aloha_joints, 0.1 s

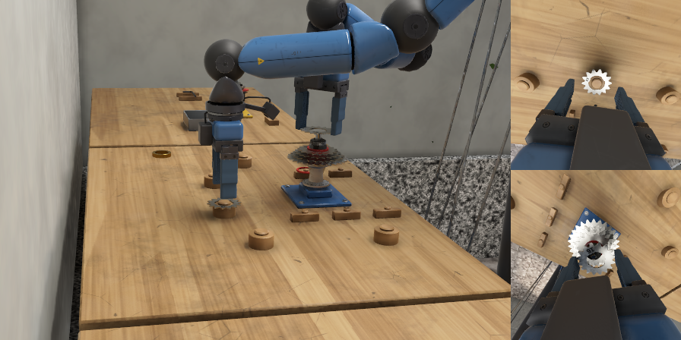R joints -34 8 105 0 -112 -11, 414 8 147, 2 1 -100, 70 -72 0, 67. L joints -13 35 49 0 -84 12, 616 94 60, -1 0 -100, -1 -100 0, 78. Torso joints 828. Base. Camera 836 1271 430, -22 -94 -27, -97 22 3
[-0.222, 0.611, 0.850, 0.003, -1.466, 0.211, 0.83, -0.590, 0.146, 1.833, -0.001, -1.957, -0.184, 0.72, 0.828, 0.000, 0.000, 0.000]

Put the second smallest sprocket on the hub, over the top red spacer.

[-0.224, 0.605, 0.855, 0.002, -1.459, 0.213, 0.83, -0.596, 0.160, 1.780, 0.004, -1.938, -0.184, 0.59, 0.828, 0.000, 0.000, 0.000]
